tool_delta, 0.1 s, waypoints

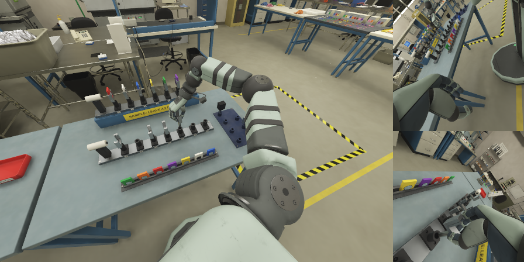R -87 463 463, 0 100 0, -87 0 -48, 12, tips 13 26 104, 17 51 105, 4 51 105, -10 49 102. L -458 443 -284, -2 99 -12, -20 -12 -97, 30, tips 13 -18 104, 17 -60 105, 3 -60 105, -11 -61 103. Base. Head -41 50. Camera 602, 0 77 64, 100 0 0

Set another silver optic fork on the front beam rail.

R500500500500500500488t500510497i500493498m499499499r500499500 L500500500500500501499t499500500i500500500m500500500r500500500 B500500500
